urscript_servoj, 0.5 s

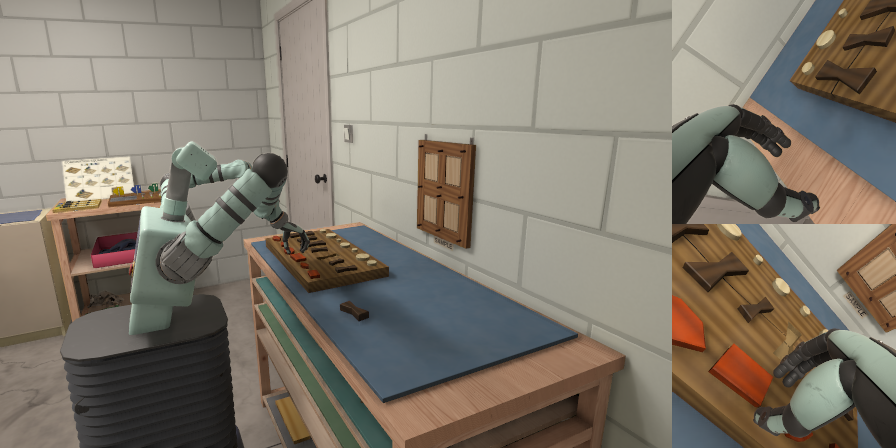R joints 147 40 -110 117 103 -73 131, 473 14 92, 0 1 -100, 100 -2 0, 33, tips 13 17 104, 18 62 105, 4 62 105. L joints 120 117 -95 104 127 -70 16, 494 457 145, 0 0 -100, -97 25 0, 50, tips 13 -8 104, 17 -71 106, 3 -71 105. Torso joints 140. Base. Camera 58 -1338 568, 37 89 -27, 92 -40 -3
servoj([2.5723, 0.6936, -1.9144, 2.0490, 1.8061, -1.2771, 2.2841]) # right
rq_move(152) # right
set_thumb([0.013, 0.017, 0.104]) # right
set_index([0.018, 0.062, 0.105]) # right
set_middle([0.004, 0.062, 0.105]) # right
servoj([2.0944, 2.0368, -1.6662, 1.8229, 2.2248, -1.2223, 0.2839]) # left
rq_move(96) # left
set_thumb([0.013, -0.008, 0.104]) # left
set_index([0.017, -0.071, 0.106]) # left
set_middle([0.003, -0.071, 0.105]) # left
set_torso([0.140])
set_base([0.000, 0.000, 0.0000])

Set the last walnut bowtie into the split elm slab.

servoj([2.4950, 1.1526, -1.9930, 2.2748, 1.6206, -1.2225, 2.0021]) # right
servoj([2.0933, 2.0366, -1.6674, 1.8224, 2.2247, -1.2209, 0.2826]) # left
rq_move(95) # left
set_index([0.018, -0.071, 0.106]) # left
